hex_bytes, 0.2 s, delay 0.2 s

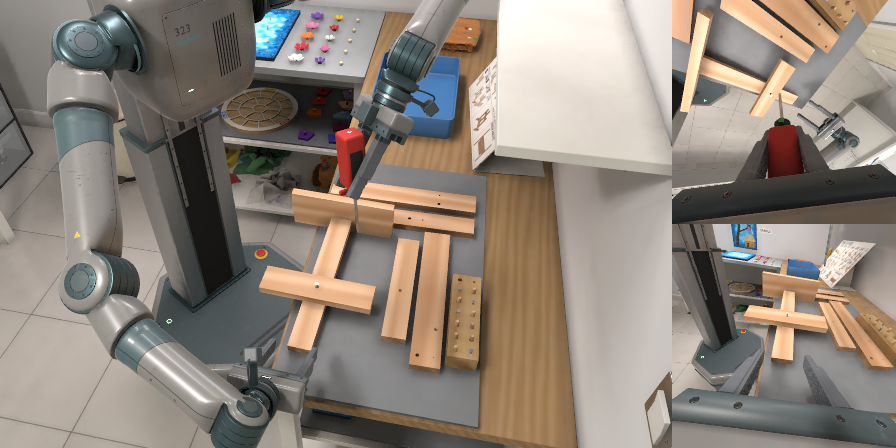R -93 943 602, 22 52 83, 97 0 -25, 71. L 16 720 821, -43 80 -41, 45 -21 -87, 42. Base. Camera 1818, -1 71 71, 100 1 0

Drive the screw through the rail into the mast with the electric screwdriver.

7FC7FD7FD80080080071079A819A088F182B758C04800800800
